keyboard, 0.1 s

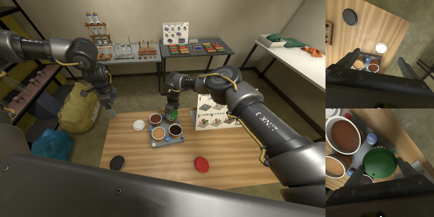R 61 630 442, 0 100 0, 48 0 88, 94. L -264 465 371, 0 100 0, -21 0 98, 108. Base. Camera 777, 0 80 61, 100 0 0

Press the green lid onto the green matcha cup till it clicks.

R> r1 x13
